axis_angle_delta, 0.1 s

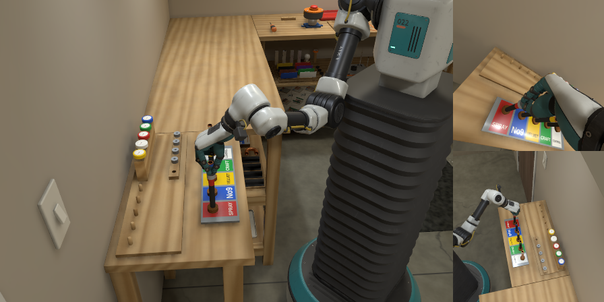R 574 -247 161, 0 0 -100, 63 -77 0, 0, tips 15 40 125, 24 51 126, 7 51 126, -10 40 66, -21 39 60. Base. Camera 1108 364 784, -57 -59 -57, -70 71 -3

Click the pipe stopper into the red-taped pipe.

position: -0.1 0.0 -0.6; thumb: 0.0 0.6 -0.2; index: -0.1 -0.4 -0.2; middle: -0.1 -0.3 -0.2; ring: 0.0 0.0 -0.1; little: 0.0 0.0 -0.2
base: 0.0 0.0 0.0
